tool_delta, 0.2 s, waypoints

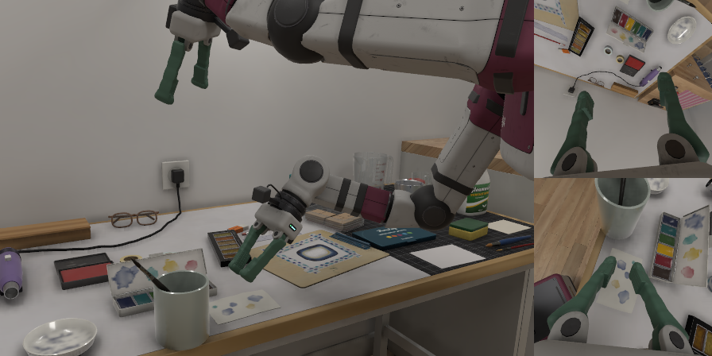R -35 341 786, -57 72 -39, -55 1 83, 23. L -136 28 796, -27 92 29, -35 18 -92, 100. Camera 1169, 0 22 98, 100 -2 0

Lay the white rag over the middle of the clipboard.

R457508497495479504500 L500500500500500500500
